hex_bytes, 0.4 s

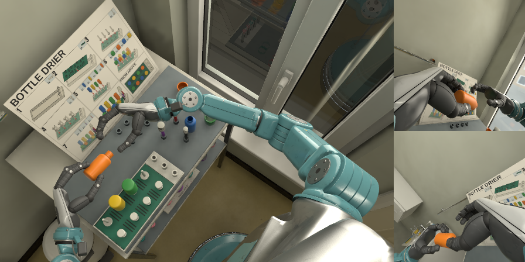R -206 791 278, -53 14 -84, -85 -8 52, 47, tips 15 16 125, 22 78 126, 4 78 126. L -252 807 200, 57 20 80, 76 26 -60, 29, tips 16 -23 124, 21 -67 126, 4 -68 125. Base. Camera 1035, 1 93 36, 100 -1 0

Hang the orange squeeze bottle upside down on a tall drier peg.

72B73C6A99415E66CC82780080080080080080080080080081289D8F372B56081BDA2800800800800800800800800800800800800
